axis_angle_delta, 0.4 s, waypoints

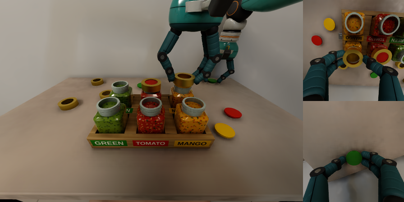R 627 -277 16, 3 1 -100, 37 93 1, 36, tips 0 -27 145, 12 26 146, -12 26 146. L 424 -76 108, 2 -1 -100, 1 100 -1, 39, tips 0 28 144, 12 -27 146, -12 -28 146. Base. Head 0 35. Camera 196 0 194, 82 0 -57, 0 -100 0

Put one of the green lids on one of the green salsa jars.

right position: 0.0 0.0 -0.2; rotation: 0.91 0.30 0.27 0.1; gripper: 1.6; thumb: 0.0 2.8 -1.1; index: 0.0 -2.1 -0.7; middle: 0.0 -2.2 -0.7
left position: 0.0 0.0 -1.1; rotation: -0.36 -0.42 -0.83 0.3; gripper: 2.4; thumb: 0.0 -3.3 -1.4; index: 0.0 2.6 -0.9; middle: 0.0 2.6 -0.9
base: 0.0 0.0 0.0
